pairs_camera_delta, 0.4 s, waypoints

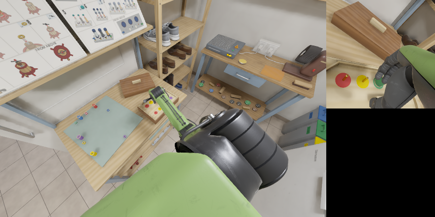R -73 -67 838, 5 50 86, -35 -80 49, 36, tips 15 21 124, 24 72 125, 7 72 125, -10 40 66. Base. Camera 1660, 0 -53 -85

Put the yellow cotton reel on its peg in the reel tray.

position x=-10 y=+64 z=-40 rotation rx=+3.6 ry=-4.4 rz=-20.2 thumb thumb_x=+0 thumb_y=+0 thumb_z=+0 middle middle_x=+0 middle_y=+1 middle_z=+0 ring ring_x=+0 ring_y=+0 ring_z=+0 | base forward=+0 left=+0 turn_left=+0.1
